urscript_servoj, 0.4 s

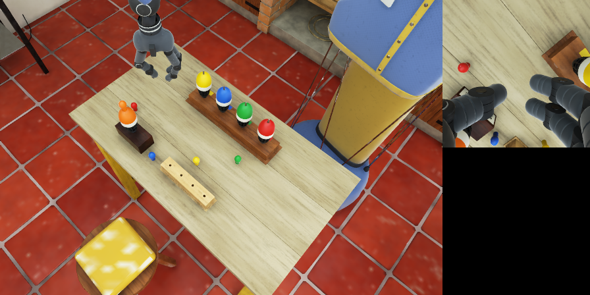R joints 119 51 -126 112 -72 13 1, 699 -366 183, -2 1 -100, -83 56 2, 23, tips 0 -22 176, 15 24 177, -15 22 178. Torso joints 735. Base. Camera 981 293 992, -30 -36 -88, -80 60 2
servoj([2.0813, 0.8982, -2.1971, 1.9535, -1.2619, 0.2192, 0.0149])
rq_move(217)
set_thumb([0.000, -0.022, 0.176])
set_index([0.015, 0.024, 0.177])
set_middle([-0.015, 0.022, 0.178])
set_torso([0.735])
set_base([0.000, 0.000, 0.0000])

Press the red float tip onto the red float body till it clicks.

servoj([1.9805, 0.8530, -2.2220, 1.7475, -1.1981, 0.2008, -0.1279])
rq_move(212)
set_thumb([0.000, -0.025, 0.177])
set_index([0.015, 0.023, 0.178])
set_middle([-0.015, 0.023, 0.178])
set_base([0.000, 0.000, -0.0001])
